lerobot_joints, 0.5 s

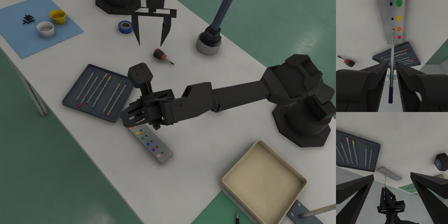R joints 63 2 106 -17 40 28, 307 -72 170, 41 40 -82, -70 71 -1, 66. L joints 33 46 47 39 77 -79, 492 43 119, -18 -61 -77, 96 -28 0, 13. Camera 785 295 713, -48 -25 -84, -63 77 14
{"right_j1.pos": 62.8, "right_j2.pos": 1.8, "right_j3.pos": 105.6, "right_j4.pos": -16.7, "right_j5.pos": 40.0, "right_j6.pos": 27.6, "right_grip.pos": 100, "left_j1.pos": 32.8, "left_j2.pos": 46.2, "left_j3.pos": 47.1, "left_j4.pos": 38.9, "left_j5.pos": 76.9, "left_j6.pos": -79.0, "left_grip.pos": 20}

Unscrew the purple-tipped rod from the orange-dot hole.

{"right_j1.pos": 62.8, "right_j2.pos": 1.8, "right_j3.pos": 105.6, "right_j4.pos": -16.7, "right_j5.pos": 40.0, "right_j6.pos": 27.6, "right_grip.pos": 100, "left_j1.pos": 32.1, "left_j2.pos": 50.2, "left_j3.pos": 37.1, "left_j4.pos": 39.6, "left_j5.pos": 86.1, "left_j6.pos": -82.4, "left_grip.pos": 20}
